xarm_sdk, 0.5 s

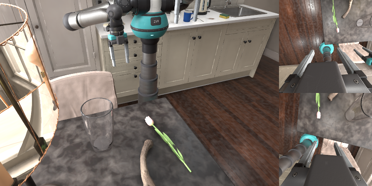R 294 -277 1076, 12 4 -99, 15 -99 -2, 60. L 401 -9 1283, 0 0 -100, 0 -100 0, 80. Camera 1144 -491 1513, -76 28 -58, 34 94 0
right.set_servo_cartesian([294.1, -276.9, 1075.9, -178.8, -7.3, 8.3])
right.set_gripper_position(639)
left.set_servo_cartesian([400.8, -8.6, 1283.5, -180.0, 0.0, 0.1])
left.set_gripper_position(850)

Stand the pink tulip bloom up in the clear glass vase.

right.set_servo_cartesian([368.3, -219.5, 987.7, -179.1, -12.8, 14.6])
right.set_gripper_position(512)
left.set_servo_cartesian([400.9, -8.5, 1284.3, -180.0, 0.0, 0.0])
